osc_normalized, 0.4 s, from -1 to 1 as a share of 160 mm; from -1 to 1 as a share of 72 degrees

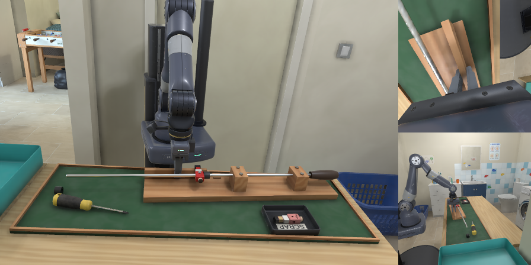R 442 -67 832, 0 0 -100, -99 17 0, 13. Base. Camera 1200 -274 1332, -86 30 -42, 29 95 8

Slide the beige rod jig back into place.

[-0.157, 0.084, 0.001, 0.004, 0.000, -0.047, 1.00, 0.000, 0.000, 0.000]
